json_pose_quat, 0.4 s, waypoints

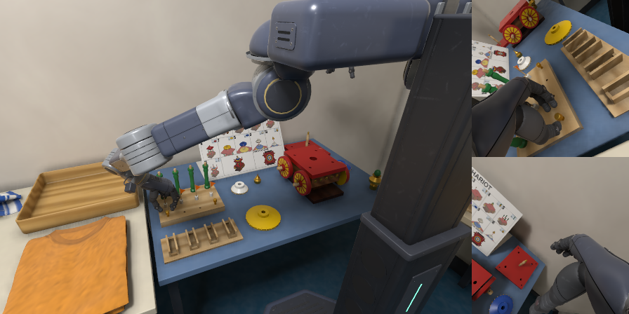R 514 -321 404, 0 0 -100, 99 17 0, 96, tips 15 -12 123, 21 106 124, 4 106 125, -13 107 122, -28 104 102. L 399 453 26, 0 0 -100, 0 100 0, 24, tips 15 -27 124, 24 -67 126, 7 -66 126, -10 -40 66, -22 -39 59. Base. Camera -343 458 625, 82 -30 -49, -35 -94 -2
{"right": {"position": [0.514, -0.321, 0.404], "rotation": [0.001, -0.643, -0.766, 0.001], "gripper": 0.096, "thumb": [0.015, -0.012, 0.123], "index": [0.021, 0.106, 0.124], "middle": [0.004, 0.106, 0.125], "ring": [-0.013, 0.107, 0.122], "little": [-0.028, 0.104, 0.102]}, "left": {"position": [0.399, 0.453, 0.026], "rotation": [0.001, 0.001, -1.000, 0.002], "gripper": 0.024, "thumb": [0.015, -0.027, 0.124], "index": [0.024, -0.067, 0.126], "middle": [0.007, -0.066, 0.126], "ring": [-0.010, -0.040, 0.066], "little": [-0.022, -0.039, 0.059]}, "base": [0.000, 0.000, 0.000]}

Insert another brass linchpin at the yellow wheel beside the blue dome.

{"right": {"position": [0.513, -0.321, 0.404]}, "left": {"position": [0.399, 0.452, 0.009], "rotation": [0.000, 0.001, -1.000, 0.000], "gripper": 0.025, "middle": [0.007, -0.067, 0.126], "little": [-0.021, -0.039, 0.059]}}
